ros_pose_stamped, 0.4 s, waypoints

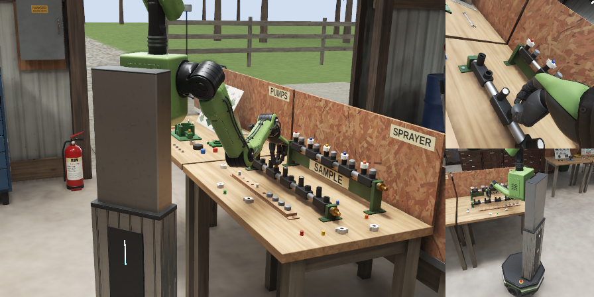R 624 -249 102, 0 0 -100, 96 -27 0, 17, tips 15 29 124, 23 61 125, 6 62 126, -10 43 56. Base. Camera -1433 -888 743, 88 39 -27, 40 -91 2
pose: {position: {x: 0.6241, y: -0.2487, z: 0.1022}, orientation: {x: -0.798, y: -0.603, z: -0.001, w: 0.000}}
gripper: {position: 0.0167}
thumb: {thumb_x: 0.0152, thumb_y: 0.0294, thumb_z: 0.1245}
index: {index_x: 0.0233, index_y: 0.0606, index_z: 0.1253}
middle: {middle_x: 0.0059, middle_y: 0.0616, middle_z: 0.1257}
ring: {ring_x: -0.0102, ring_y: 0.0431, ring_z: 0.0556}
base: {forward: 0.0000, left: 0.0000, turn_left: 0.000}

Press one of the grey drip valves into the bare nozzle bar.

pose: {position: {x: 0.6225, y: -0.2490, z: 0.0834}, orientation: {x: -0.795, y: -0.606, z: -0.001, w: 0.001}}
gripper: {position: 0.0017}
thumb: {thumb_x: 0.0174, thumb_y: 0.0585, thumb_z: 0.1135}
index: {index_x: 0.0212, index_y: 0.0477, index_z: 0.1204}
middle: {middle_x: 0.0054, middle_y: 0.0469, middle_z: 0.1189}
ring: {ring_x: -0.0102, ring_y: 0.0428, ring_z: 0.0557}
